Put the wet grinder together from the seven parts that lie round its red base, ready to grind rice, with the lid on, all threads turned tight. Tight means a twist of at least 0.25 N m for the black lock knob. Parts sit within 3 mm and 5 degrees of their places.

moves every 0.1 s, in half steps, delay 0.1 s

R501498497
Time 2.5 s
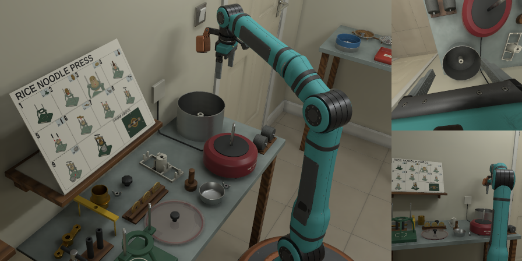C535 R544722672500600500455500411110

E490493
E467478
E442461
E429453
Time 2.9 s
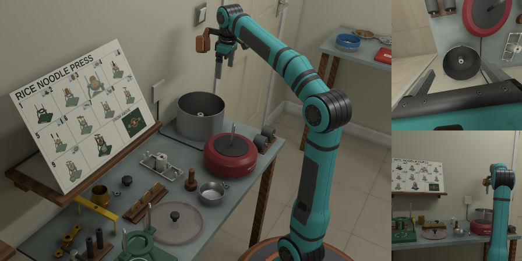C535 R544722672500600500455500411110

E441461
hold
hold
hold
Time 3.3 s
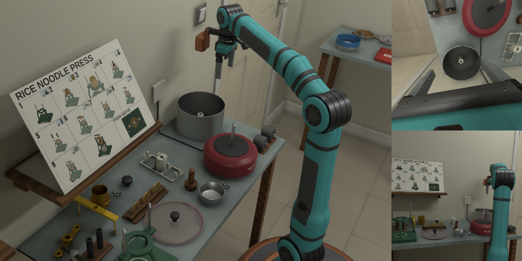C535 R544722672500600500455500411110

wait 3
R498496496
R485498492500498500500
R469498487500494500500
R455504482498482501500
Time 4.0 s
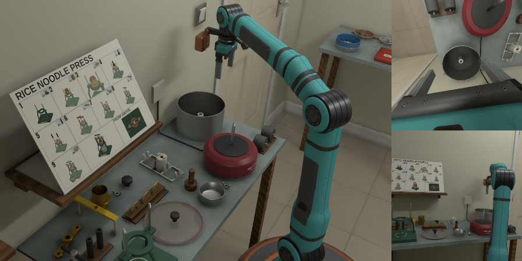C535 R544722672500600500455500411110

R450508480497470504500
R457512483495460504500
R468512485494454507500
R480514490494452506500
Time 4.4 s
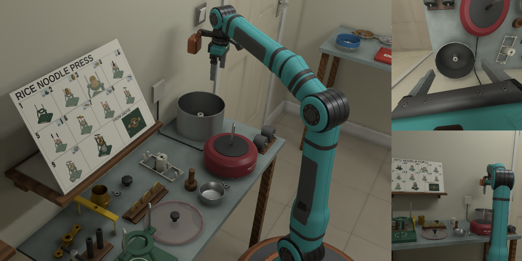C535 R537724669499600498467498406110

R487514491494452508500
R490514492493452507500
R493514493495452507500
R493514492495450508500
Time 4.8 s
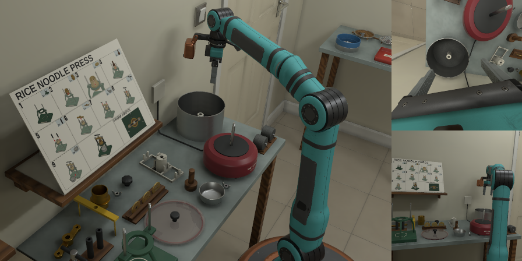C535 R534726668497600494493494400110

R494514494496450508460
R494514494495452510460
R495514493497452510460
R495514495496452509478
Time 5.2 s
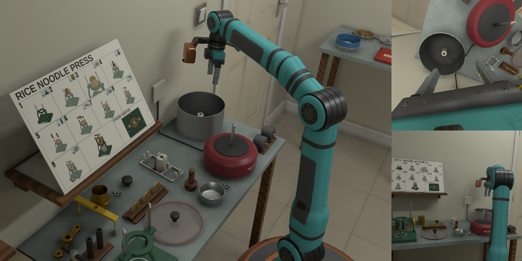C535 R532729668494599491521492402076

R495514495497452510500
R494516494496452511500
R494516493497452512500
R495516493498452512500
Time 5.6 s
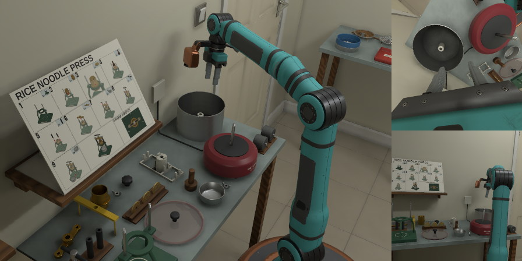C535 R531732667492599487546492411054

R494518494500452512500
R495522494499452512500
R495528493498452512500
R496540493498454511500
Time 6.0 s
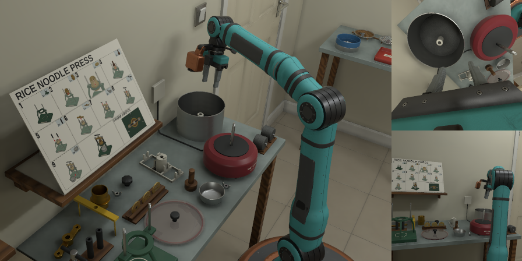C535 R530735667489598483568495427054

R495552494498458513500
R496556495499470508500
R498552497499482506500
R501534497
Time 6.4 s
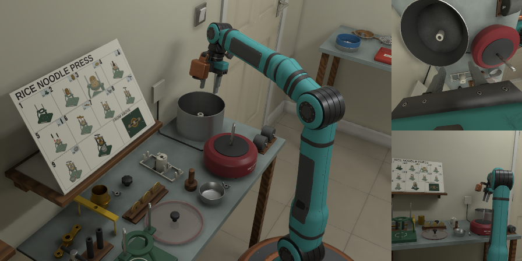C535 R530742666488597480583499445054

R501518497
hold
hold
hold
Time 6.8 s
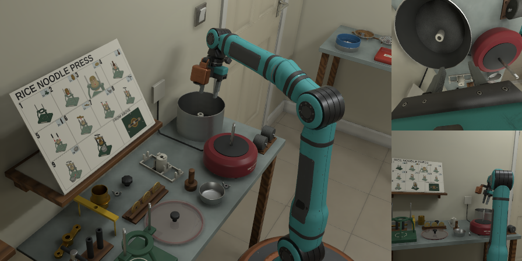C535 R529747666487597479585500448054

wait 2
R502496496
R501496494
hold
R501496494
hold
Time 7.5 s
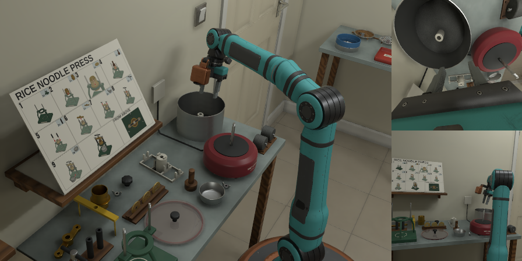C535 R529747666487597479585500448054

hold
R494504513
R487516532
R476540552501500502500
R472564564
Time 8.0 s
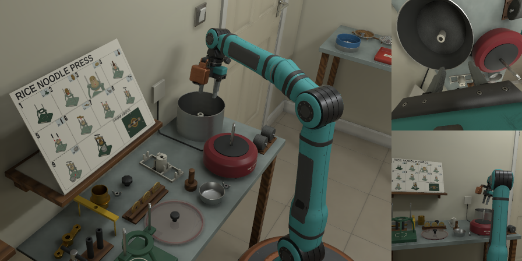C535 R528748668487597479585500448054

R475586558
R480600548
R489604528
R494600513
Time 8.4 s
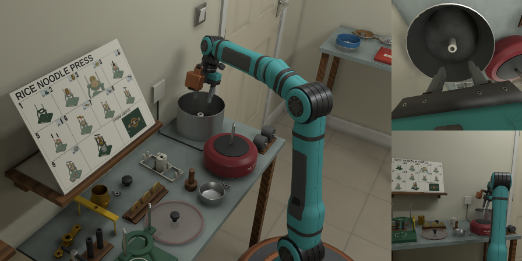C535 R524760677487597479585500448054

R499592503
R500586500
R502580499
R502574499
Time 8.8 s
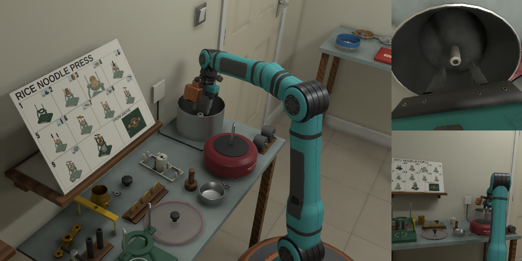C535 R524776679487597479585500448054

R501560497
R501544497
hold
R501510497
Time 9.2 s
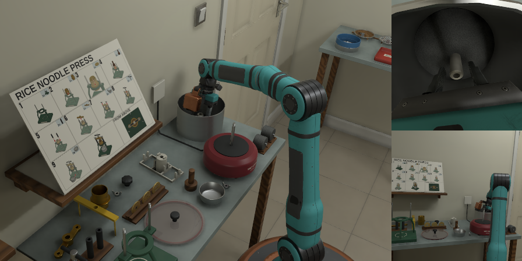C535 R524787679487597479585500448054

hold
hold
R501498497502500499460
R502498499502500499460
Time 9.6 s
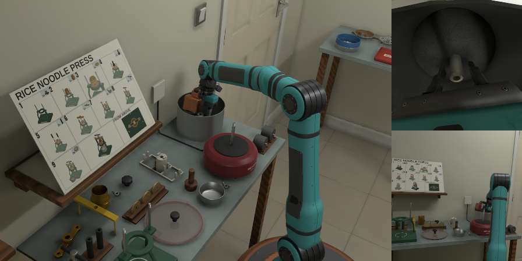C535 R524788679487597479585501448052

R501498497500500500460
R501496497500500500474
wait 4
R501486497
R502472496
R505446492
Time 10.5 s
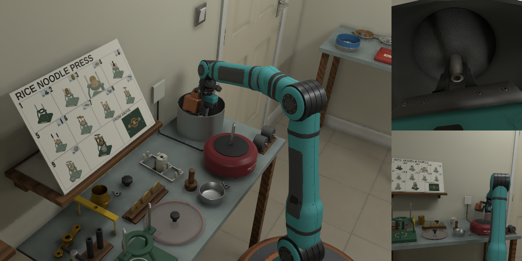C535 R524788679487597479585500448026

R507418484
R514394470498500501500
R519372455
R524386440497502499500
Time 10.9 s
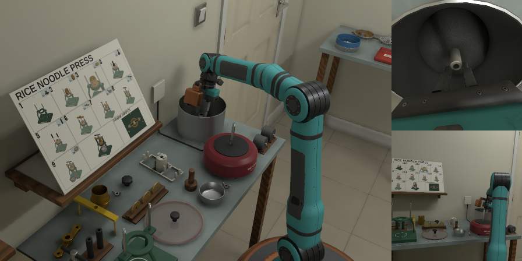C535 R525776676487597479585500448027

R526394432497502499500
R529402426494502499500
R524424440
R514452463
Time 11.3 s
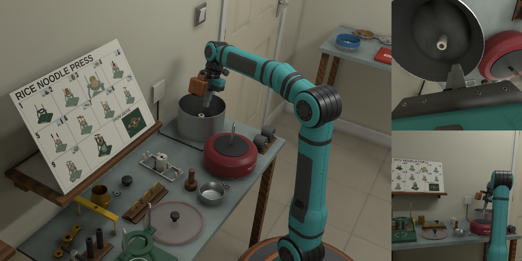C535 R529760666487597478585499447000

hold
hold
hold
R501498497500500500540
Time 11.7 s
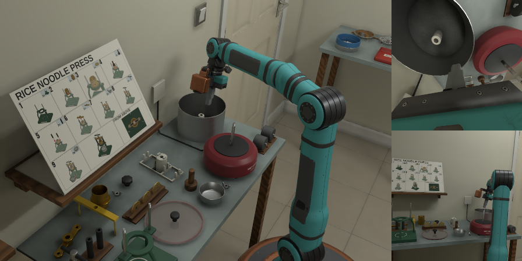C535 R530756663487596477585498447000

R501498497500500500540
R501498497500500500540
R501498497500500500529
hold
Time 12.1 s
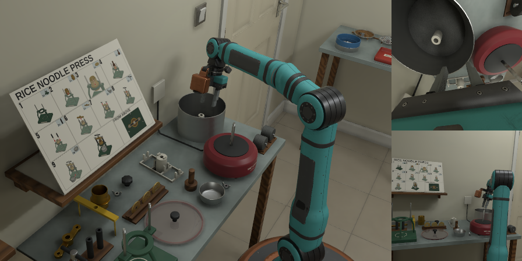C535 R530756663487596476585498447053

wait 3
R496500512503500501500
R489506528
R479522553
R473540566504498500500
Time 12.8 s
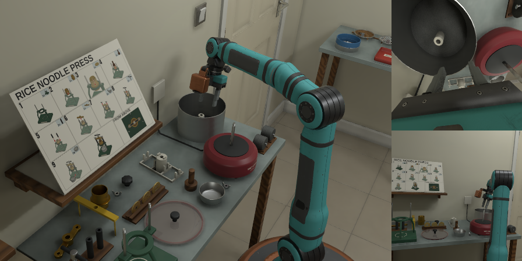C535 R529756666487597477585499447054

R473562566
R479576553
R487582532503500501500
R495580515
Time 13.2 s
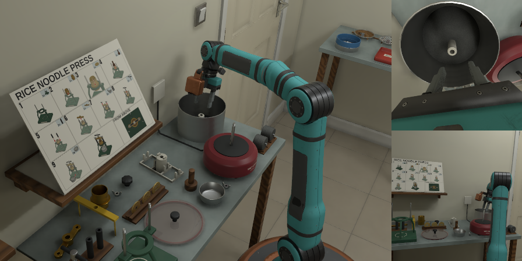C535 R525766676487597479585499447054

R499574503
R502572499
R501568497
R501564497
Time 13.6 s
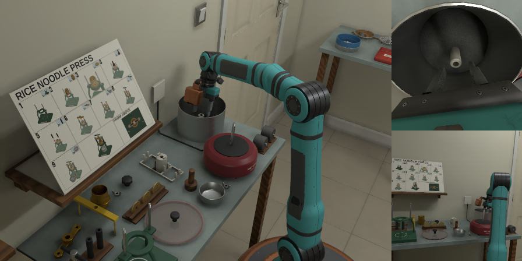C535 R524779677487597479585500447054

R501550497
R501538497
hold
hold
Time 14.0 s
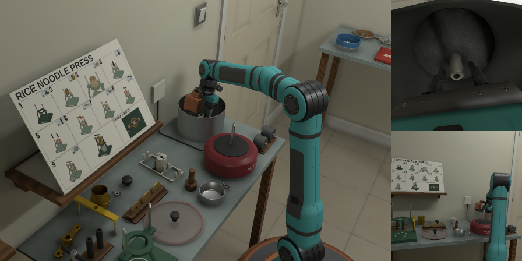C535 R524787677487597479585500447054

hold
R502498499
R502498499500500500460
R502498499500500500460
R501498497500500500460
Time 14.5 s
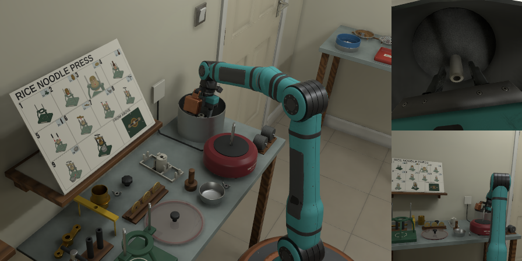C535 R524788677487597479585500447054

R501498497500500500471
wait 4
R501486497
R501472497
R503446493
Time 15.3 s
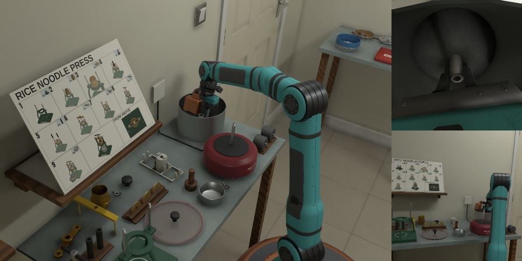C535 R524788677487597479585500447026

R504418488
R510392475
R515370463501502502500
R521366450498502501500
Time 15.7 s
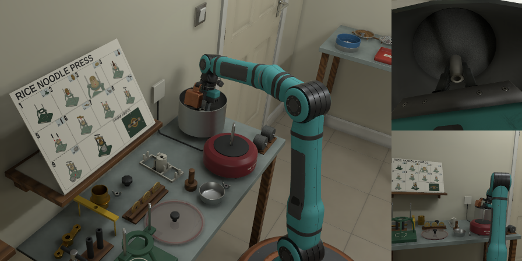C535 R525778675488597479585499447026

R523366439498502501500
R527376431498502501500
R528384425498502501500
R530386421
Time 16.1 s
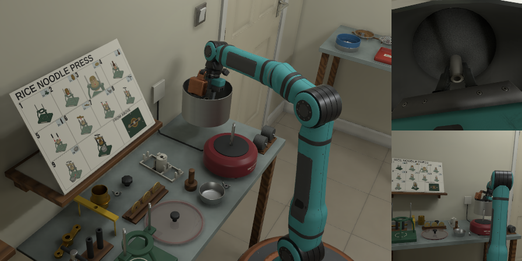C535 R529759666487597478584499446026

R534388419497502499500
R536392415
R539398413
R545406408
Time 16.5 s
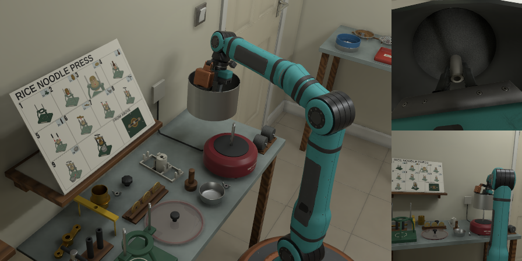C535 R534743653487596477584498445026

R550414405
R557424401503498501500
R559434397
R560446398506496501500
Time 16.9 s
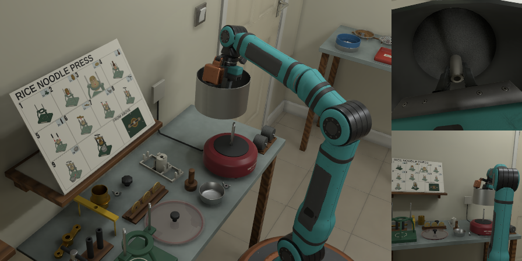C535 R541732639487596477584498445026

R560460401
R551482417
R541502434503498501500
R527518457
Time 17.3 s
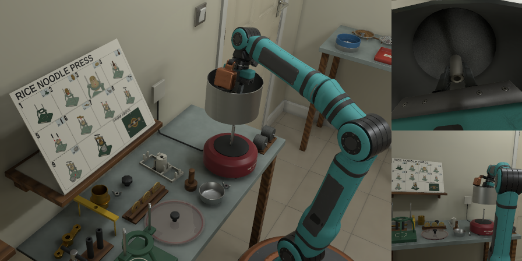C535 R550728624487597479585500447026

R516524476
R510514489
hold
hold
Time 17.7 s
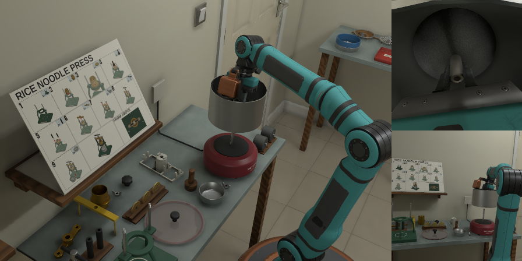C535 R553732620487597480585500447026

hold
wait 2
R502500499
R502512499
R502522499
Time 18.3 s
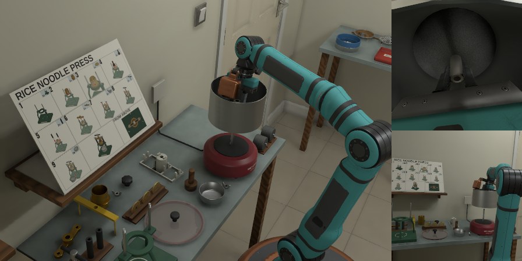C535 R553733620487597480585500447026

R502528499
R502528499
R502532499
R502542499
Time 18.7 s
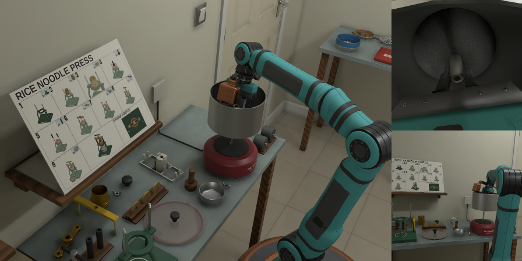C535 R553740620487597480585500447026

R502554499
R503566501
R504570500
R503572498
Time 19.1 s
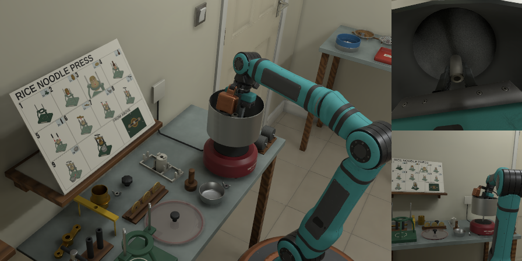C535 R553750620487597480585500447026

R503568498
R502556499
R502538499
R502524499
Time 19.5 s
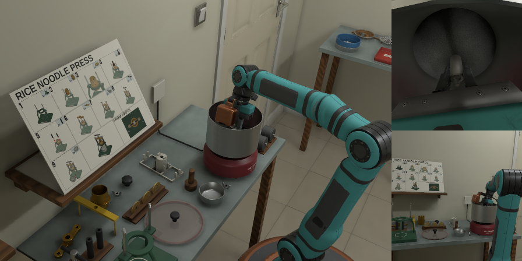C535 R553762620487597480585500447026

R503514498
hold
R502496499
R502494499
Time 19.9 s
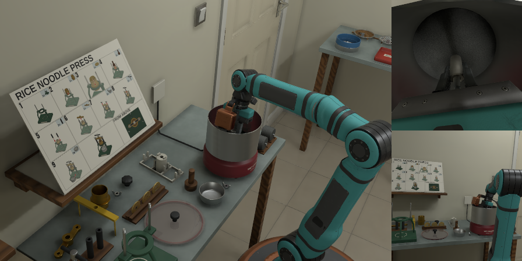C535 R553766620487597480585500447026

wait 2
R501500497500500500517
R501498497
hold
R502498499
hold
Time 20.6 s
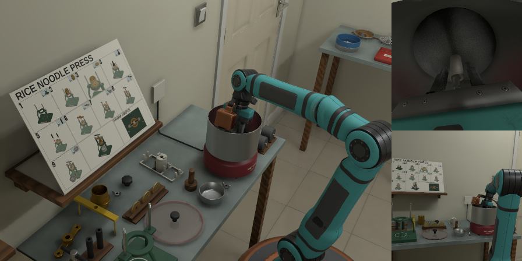C535 R553766620487597480585500447043

hold
hold
hold
hold
R503500501
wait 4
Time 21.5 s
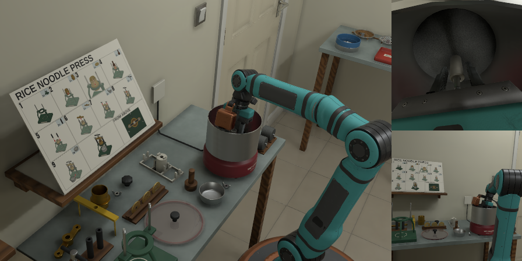C535 R553766620487597479585500447043

R501478497
R501456497
R499422498
R496398498
R480386491501502497500
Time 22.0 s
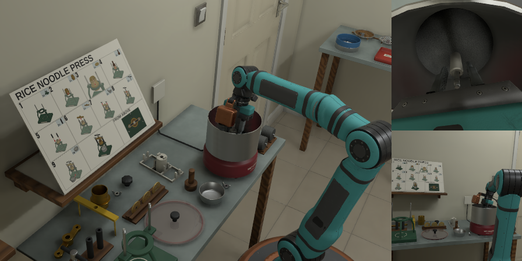C535 R553761620487597480585500447043

R459388483501504494500
R427406477503504493500
R398426477502506492500
R374450479503508491500
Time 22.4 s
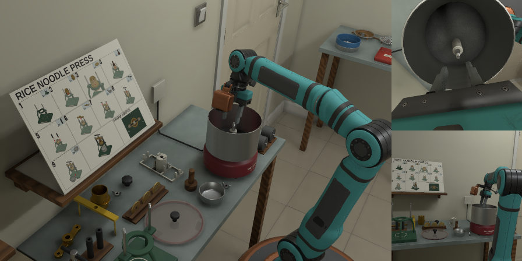C535 R548744618489597481584499446043

R362472483503508491522
R360502486506508491500
R367532490507506493500
R379566495510506493500
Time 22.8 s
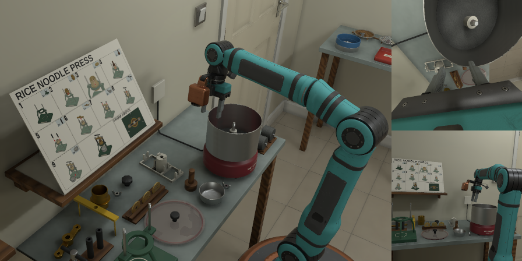C535 R527738616494598483582495442065

R391592500511504495500
R404610501514504495500
R412620499515502496500
R416616491515502496500
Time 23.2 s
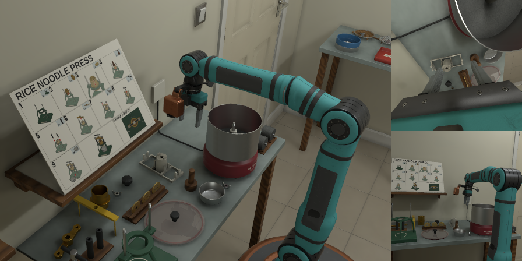C535 R511748615498599488580495440065

R415604482514502499500
R415580465513502500500
R418554453511500501500
R436540454
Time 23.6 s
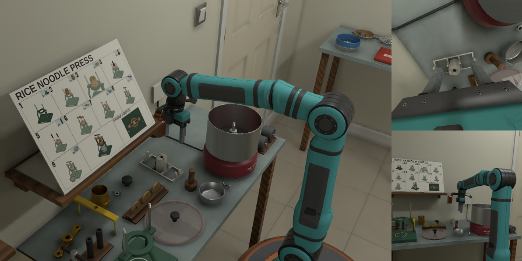C535 R495767614500600497579498438065

R456532463
R477524480
R491512489500500500500
hold
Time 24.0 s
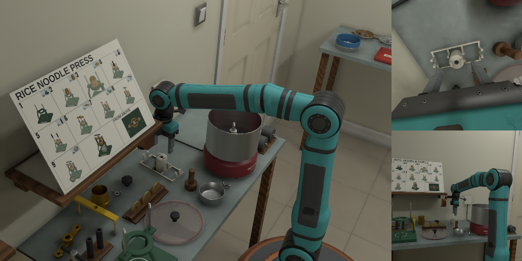C535 R487773608500600500579500439065

R502498499
hold
hold
R501510502
R501524502
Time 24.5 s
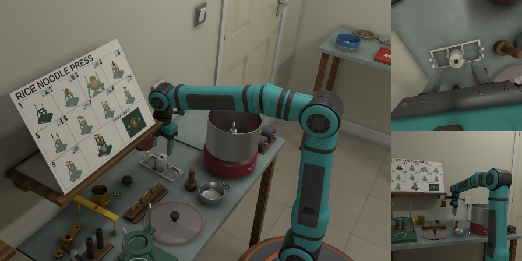C535 R486774607500600500579500439065

R501542502
R501550502
R501552502
R500548500
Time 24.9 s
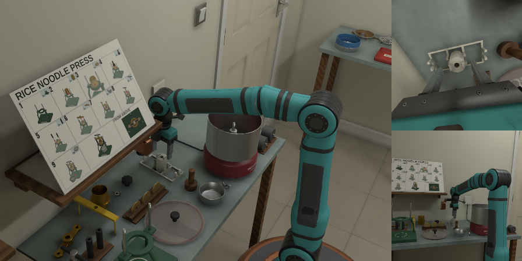C535 R486780607500600500579500438065

R502538499
R502530499
R502518499
hold
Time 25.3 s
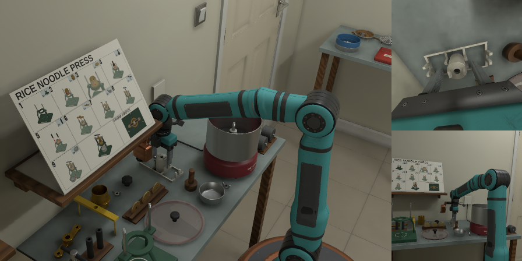C535 R486787607500600500579500438065

hold
hold
R503498500501500502460
R503498500501500502460
R502498499500500500460
